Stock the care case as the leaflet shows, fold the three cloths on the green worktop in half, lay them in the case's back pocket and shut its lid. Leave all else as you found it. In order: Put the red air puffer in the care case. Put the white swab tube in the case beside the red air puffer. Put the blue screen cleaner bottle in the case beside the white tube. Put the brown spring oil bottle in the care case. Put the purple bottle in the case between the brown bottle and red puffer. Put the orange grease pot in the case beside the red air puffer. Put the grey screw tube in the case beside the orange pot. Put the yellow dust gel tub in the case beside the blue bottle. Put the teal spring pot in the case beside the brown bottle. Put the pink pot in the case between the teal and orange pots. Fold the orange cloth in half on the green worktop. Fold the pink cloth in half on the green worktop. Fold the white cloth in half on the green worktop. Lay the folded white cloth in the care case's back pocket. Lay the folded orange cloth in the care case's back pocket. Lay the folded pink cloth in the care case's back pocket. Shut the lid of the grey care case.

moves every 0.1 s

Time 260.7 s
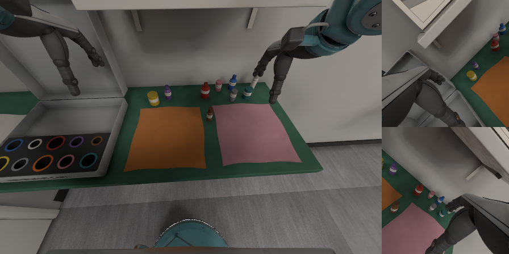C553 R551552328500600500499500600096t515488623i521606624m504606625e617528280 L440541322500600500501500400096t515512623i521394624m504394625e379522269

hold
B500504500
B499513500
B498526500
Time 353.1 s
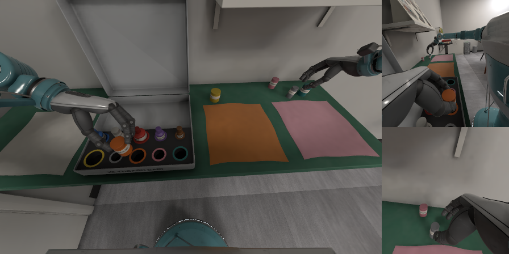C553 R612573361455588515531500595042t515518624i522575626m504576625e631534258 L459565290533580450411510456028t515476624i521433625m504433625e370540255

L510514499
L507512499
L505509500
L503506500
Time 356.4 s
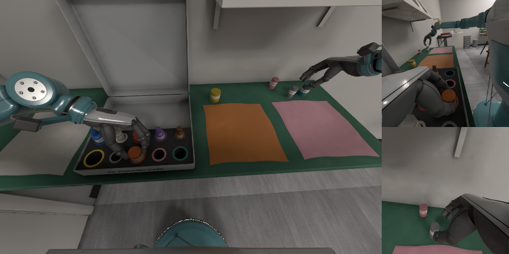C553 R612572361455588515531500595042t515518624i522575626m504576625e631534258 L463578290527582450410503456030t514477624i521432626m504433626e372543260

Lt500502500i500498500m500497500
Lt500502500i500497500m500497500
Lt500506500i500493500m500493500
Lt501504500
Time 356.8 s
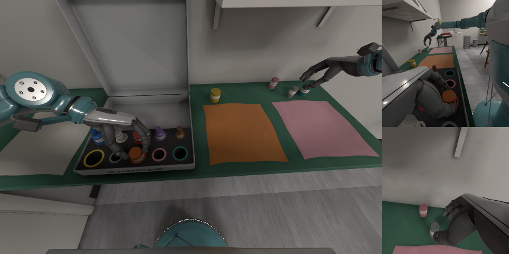C553 R612572361455588515531500595042t515518624i522575626m504576625e631534258 L463578290527582450410503456037t514480624i521428626m504428626e372543260

Lt501502500
hold
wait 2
L500498500
L500494500
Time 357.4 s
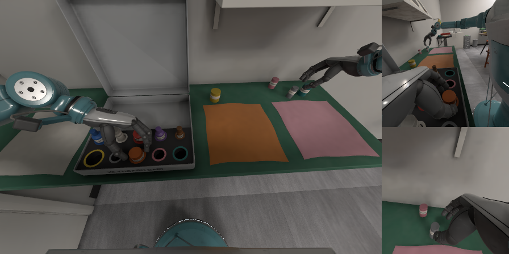C553 R612572361455588515531500595042t515518624i522575626m504576625e631534258 L463578290527582450410503456043t515482624i521424626m504424626e372542260

R500501500 L499489500
L499484500
R499501501 L498479500
R499502501 L495475501500499500500
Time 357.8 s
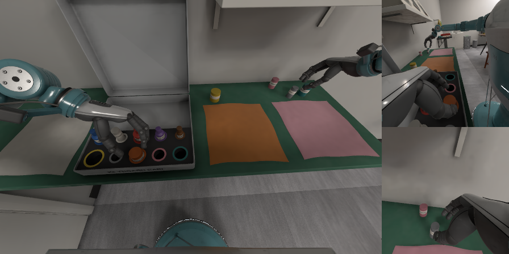C553 R612573361455588515531500595042t515518624i522575626m504576625e631534258 L462571290527582450410503456043t515482624i521424626m504424626e372541260

R499502500 L488474505501496501500
R499502500 L480476509502493503500
R498503500 L473483512502490504500
R498503500 L469491514502488504500
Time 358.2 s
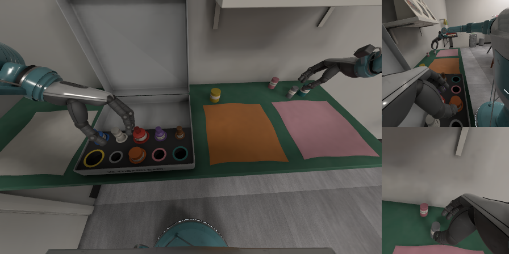C553 R611574361455588515531500595042t515518624i522575626m504576625e631535258 L454561294529585455415501447043t515482624i521424626m504424626e370537255

R498503501 L466495515503487504500
R498504501 L465496516503487505500
R498504501 L465496516503487506500
R498504500 L465496516503486506500
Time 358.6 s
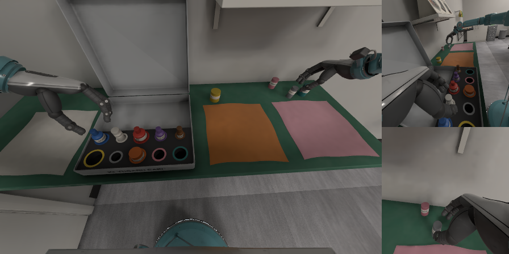C553 R610575362455588515531500595042t515518624i522575626m504576625e631535259 L440559301531588465427498431043t515482624i521424626m504424626e367535245

R498504500 L465496516503486505500
R498504501 L465496516503487505500
R498504501 L465496516503487505500
R499504501 L465497516503486505500
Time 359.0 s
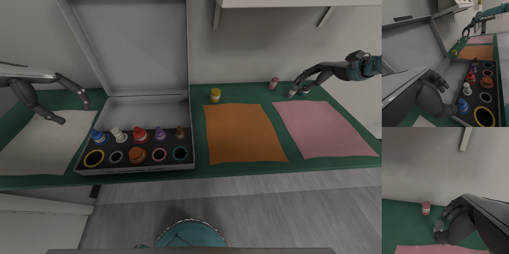C553 R609577362455588515531500595042t515518624i522575626m504576625e631536259 L424558308531592475443497418043t515482624i521424626m504424626e366533239

R499503500 L466497516503486505500
R498503500 L467496516503487506500
R498503501 L470496515503488505500
R499503501 L472497513503488504500
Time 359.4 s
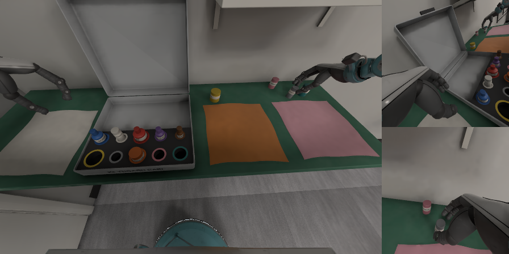C553 R609579362455588515531500595042t515518624i522575626m504576625e631536259 L410556316528595485460497408043t515482624i521424626m504424626e366533236

R499502500499500500500 L474498512503489504500
R499502500 L476497511502491504500
R499502501 L479497510502492504500
R499502501 L482498509502492503500
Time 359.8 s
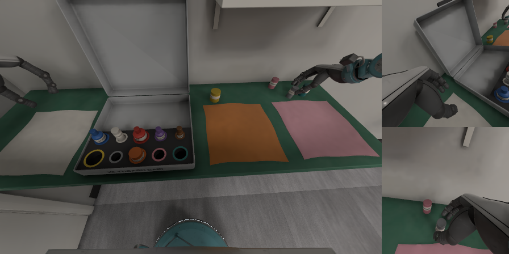C553 R608580362455588514531500595042t515518624i522575626m504576625e630536260 L399555321524597492474498403043t515482624i521424626m504424626e366533236

R499502500 L484498507502493503500
L486499506501495502500
R499501500 L489499505501496502500
L491499505501496502500
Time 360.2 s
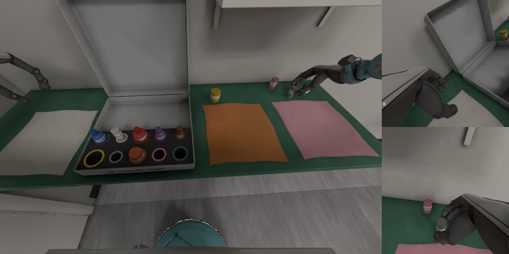C553 R608580362455588514531500595042t515518624i522575626m504576625e630536260 L393555324522598496483500402043t515482624i521424626m504424626e366533236

L494499503
R500501500 L496500502
L498500501500499500500
hold
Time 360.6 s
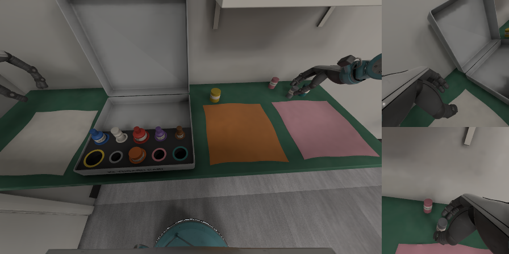C553 R608580362455588514531500595042t515518624i522575626m504576625e630536260 L391555325521598497485500401043t515482624i521424626m504424626e366533236

hold
Rt500503500i500496500m500497500
Rt500505500i500494500m500495500
Rt500505500i500494500m500495500
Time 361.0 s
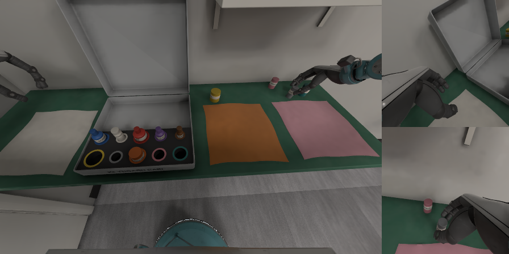C553 R608580362455588514531500595035t515522624i522571626m504572625e630536260 L391554325521598497486500401043t515482624i521424626m504424626e366533236

Rt500505500i500494500m500495500
Rt500504500i500494500m500495500
Rt500504500i500494500m500495500
Rt500505500i500494500m500495500
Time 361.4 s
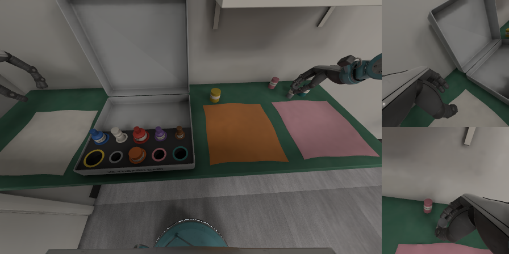C553 R608580362455588514531500595023t515526625i522563626m504566625e630536260 L391554325521598497486500401043t515482624i521424626m504424626e366533236

Rt500505500i500494500m500495500
Rt500505500m500495500
Rt500500499i499499499m500495500
Rt500504499i499495499m500499500
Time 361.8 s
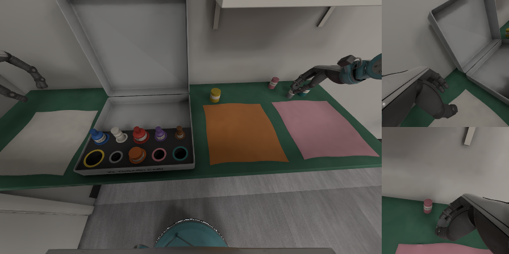C553 R608580362455588514531500595019t515527625i521561626m504561626e630536260 L391554325521598497486500401043t515482624i521424626m504424626e366533236

Rt501508498i499493498m500499499
Rt501513497i500491497m500498498
Rt501510498i500493498m500498499
hold
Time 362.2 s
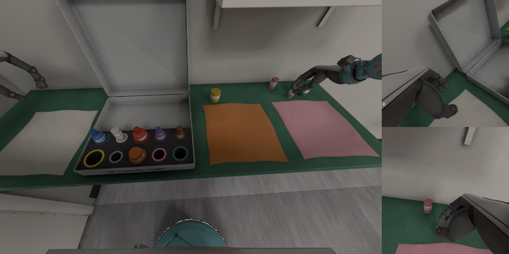C553 R608580362455588514531500595018t515528625i522560626m504562625e630536260 L391554325521598497486500401043t515482624i521424626m504424626e366533236

Rt501510498
Rm500498499
hold
Ri499492498
R500499500m500497499
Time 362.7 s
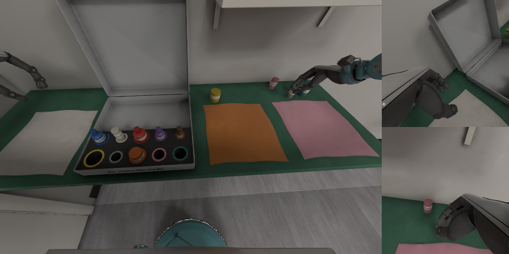C553 R608580362455588514531500595018t515529625i522560626m504562625e630536260 L391554325521598497486500401043t515482624i521424626m504424626e366533236

R500497500t501510497i499492497
R499493500
R498487498t501511497
R496484495
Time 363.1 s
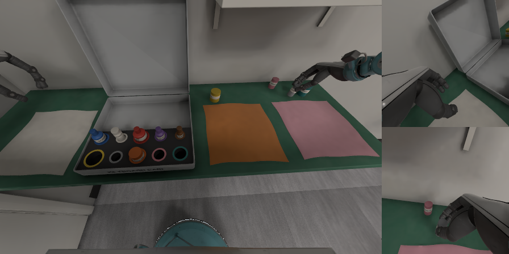C553 R607576362455588514531500595017t515529624i521560626m504562625e631536260 L391554325521598497486500401043t515482624i521424626m504424626e366533236

R490486488500498500500
R483490481500496500500i499492497
R478492475500496500500
R474493470500495500500t502512497i499491497
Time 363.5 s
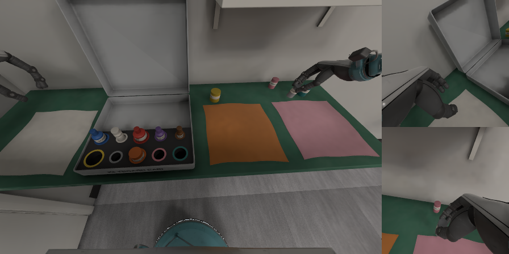C553 R599572353455589512526500597017t515529624i521560626m504562625e633535254 L391554325521598497486500401043t515482624i521424626m504424626e366533236

R469493467500493501500
R465493465500492501500
R461494466500490500500
R459494469500489500500
